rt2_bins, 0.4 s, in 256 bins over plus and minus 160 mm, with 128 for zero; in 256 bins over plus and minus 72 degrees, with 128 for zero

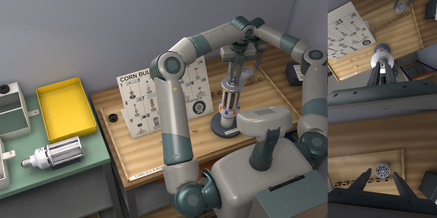R 748 -419 80, 0 0 -100, -27 -96 0, 81. L 498 -165 326, 0 0 -100, -26 -97 0, 17. Base. Camera -465 514 1468, 61 -23 -76, -38 -93 -2

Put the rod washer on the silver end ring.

0 128 128 128 128 128 128 94 128 128 128 128 128 128 180 128 128 128
